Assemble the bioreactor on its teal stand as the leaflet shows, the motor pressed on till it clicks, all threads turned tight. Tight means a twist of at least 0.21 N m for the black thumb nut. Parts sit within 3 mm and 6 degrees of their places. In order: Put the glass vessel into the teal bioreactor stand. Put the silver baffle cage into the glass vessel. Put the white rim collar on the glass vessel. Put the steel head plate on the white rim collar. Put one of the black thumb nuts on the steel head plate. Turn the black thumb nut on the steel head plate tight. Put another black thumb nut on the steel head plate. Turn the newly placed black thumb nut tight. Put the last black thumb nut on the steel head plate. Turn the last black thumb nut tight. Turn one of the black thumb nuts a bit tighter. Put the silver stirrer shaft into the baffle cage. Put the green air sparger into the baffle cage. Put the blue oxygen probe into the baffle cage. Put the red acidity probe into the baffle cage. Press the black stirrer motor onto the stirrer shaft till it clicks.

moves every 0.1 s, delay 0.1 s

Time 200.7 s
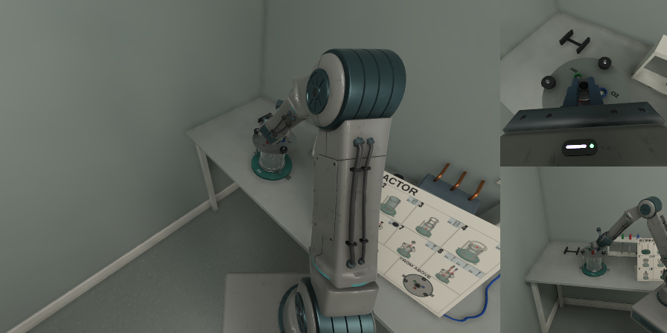C547 R522634419513562578599500483015e531533315

R500502500
hold
hold
R500502500499500500515
hold
hold
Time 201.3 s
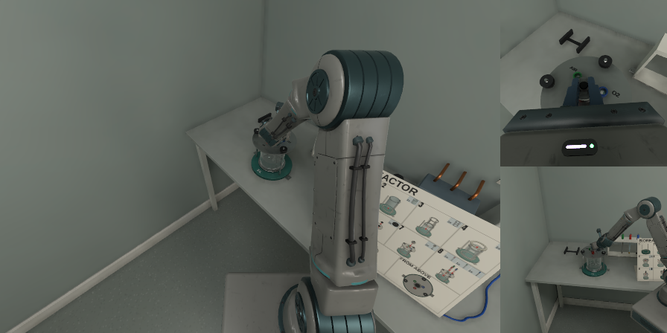C547 R522634419513561578599500483030e531533315

hold
R500493497
R499481493
R507471490500502500500
R523468488500506501503
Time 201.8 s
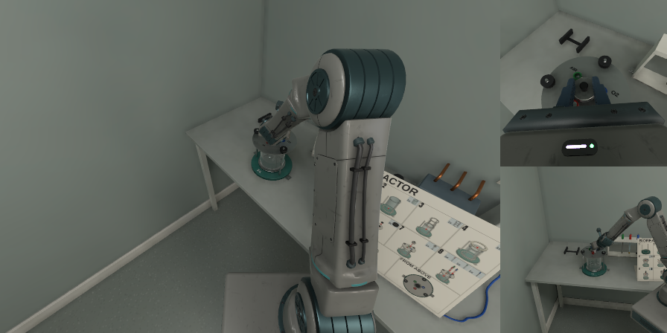C547 R521630418513562578599500483030e530530310

R543477490499512501506
R560491493499516501500
R569502495499519501503
R573506495498520501500
R573505494498520500503e514504509
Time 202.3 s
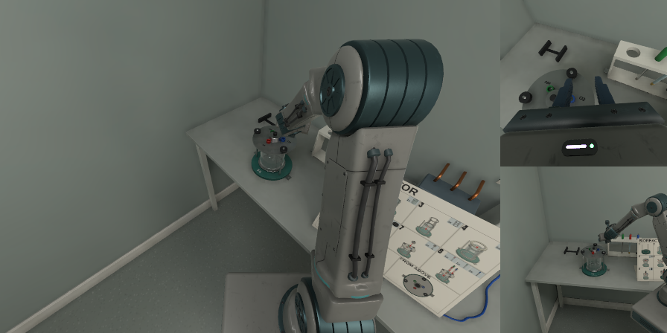C547 R547623414530563571592501460039e534528306

R572505493499519500500
R569505494499519500500
R565504494499518501500
R555503495499515501500
R542503495499512500500
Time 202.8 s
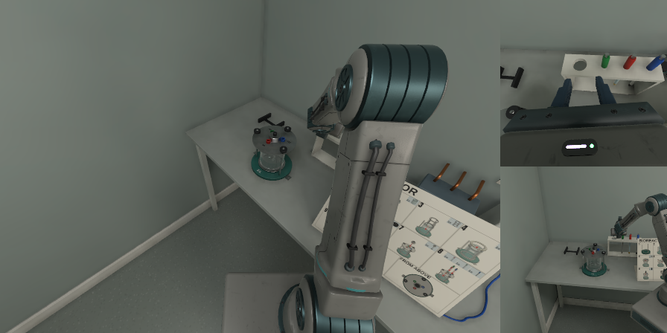C547 R581626412550565557574501433042e541531311

R526501497499507500500
R511501499
R503499500500501500500
hold
hold
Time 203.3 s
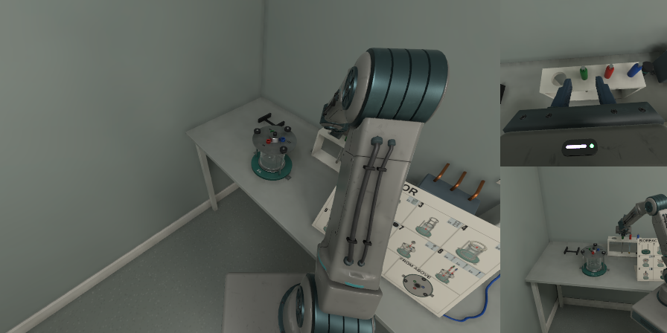C547 R591626411555566551568500427042e543532313

hold
hold
R499501500
hold
hold
hold
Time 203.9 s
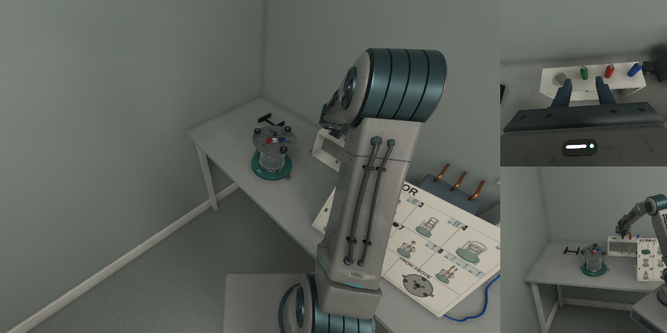C547 R591627411555566551568500427042e542532313

R506507505
R513515511
R519522517
R521523518
R518520515
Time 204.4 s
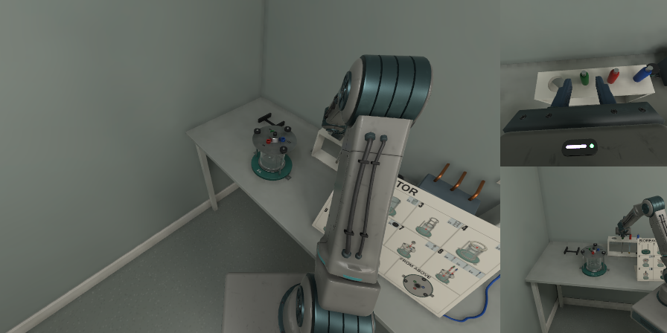C547 R597634416555566551568500427042e545538321

R513515512
R506508507
hold
hold
R500499499500500500468
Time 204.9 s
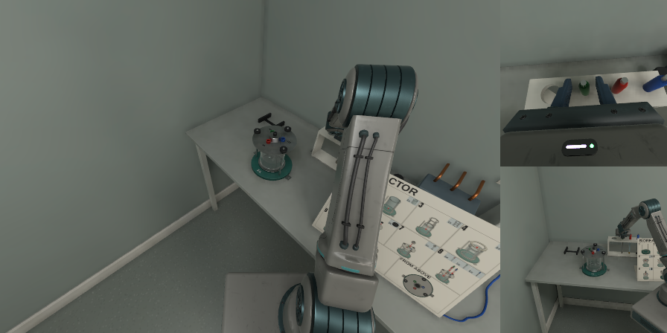C547 R600638420555566551568500427042e547541325

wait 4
R500500500500500500493
hold
hold
R500488500
R500476500
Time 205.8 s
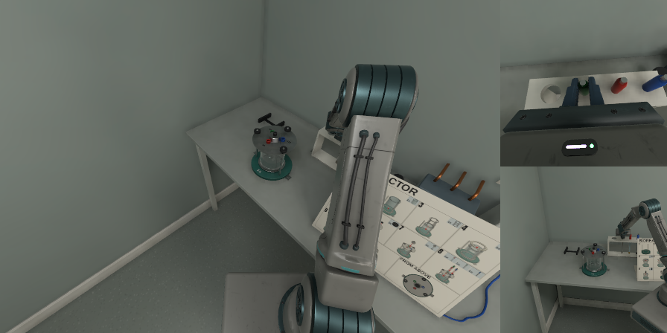C547 R600638420555566551568500427017e547541325

R500461500
R500454499
R500448500
R500447500
R500450500
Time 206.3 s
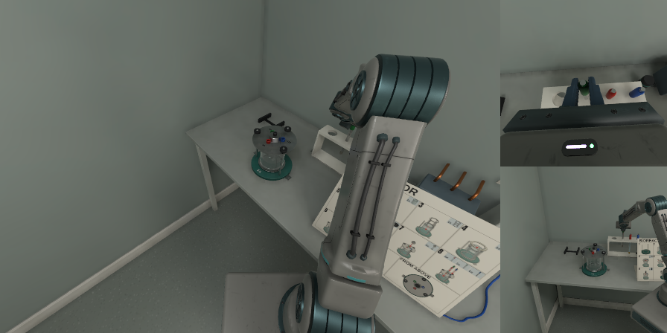C547 R600617420555566551568500427017e549533314

R500456500
R500463500500500499500
R498467500
R486469502500497500500
R471471504500494500500
